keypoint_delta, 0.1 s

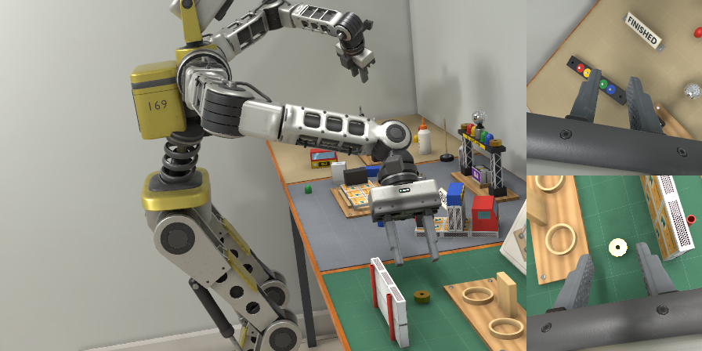R 185 474 1014, 2 78 -63, -100 0 -4, 47. L 244 334 2014, 16 76 63, 58 44 -68, 29. Base. Camera 542, -4 29 96, 99 14 0

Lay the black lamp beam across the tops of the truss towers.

R500500500 L504495521490499506466512486 B500500500
